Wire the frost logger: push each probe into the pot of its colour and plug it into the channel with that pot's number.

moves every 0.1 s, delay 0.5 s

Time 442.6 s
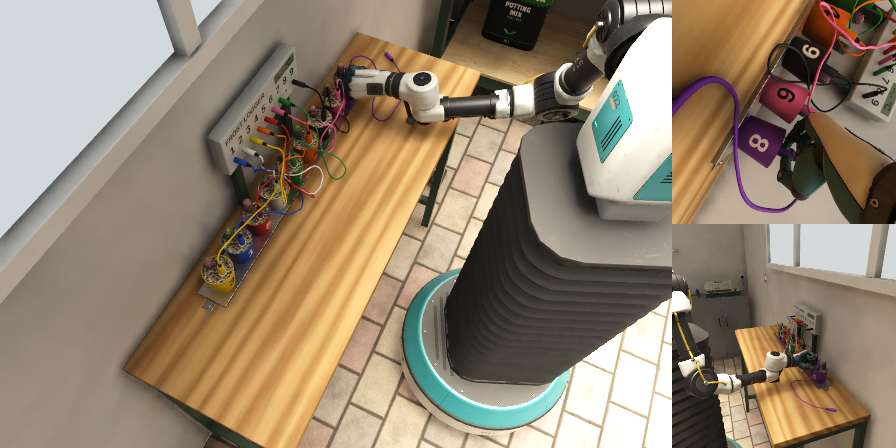C560 R507746509457522588411503455000t513536606i518557609m507545562r490543555l478542550e625725468

R500497499t503492501i499508499m500498507r500499504l500499503
R500491497t503497501i499504499m500499508r500498507l501498506
R501485496t503501500m500499507r500500505l501499504
R502482494i500499500m500500505r500500502l501498504
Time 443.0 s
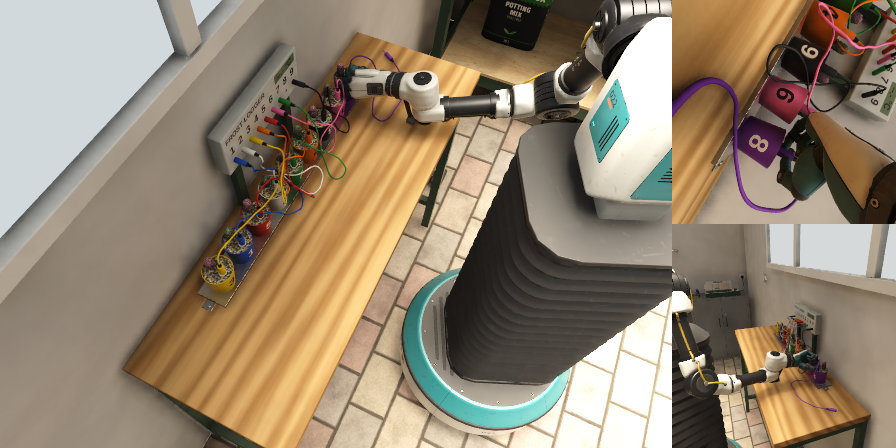C560 R507746509457523587411503455004t513534606i518560609m507545562r490543555l478542550e627725468

R503482492i500499500r500500502l501498503
R507480489499502502500i500499500m500500502
R511479488497506506500r500500502l500500502
R514484492494510511500r500500502
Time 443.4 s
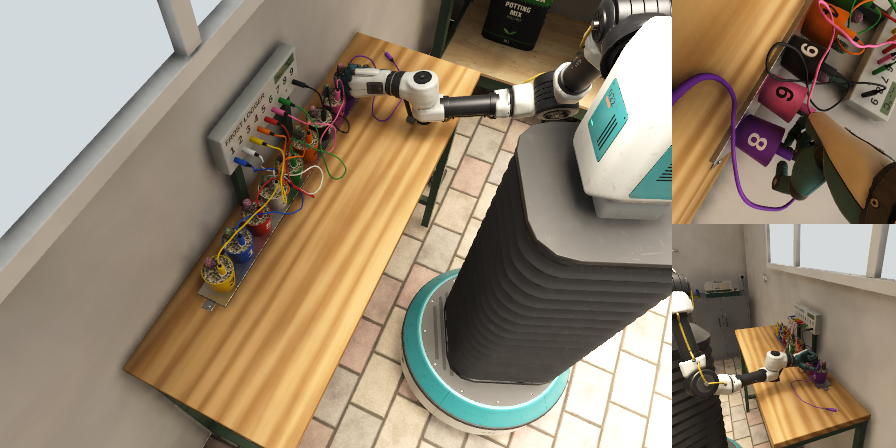C560 R507744509457522587411503455012t516528607i517566608m507543570r490541562l478540555e627725468

R515490498492514515500i500499499
R516496503491516518500r500499501
R515497506491517519500r500499501
R514498506490517519500
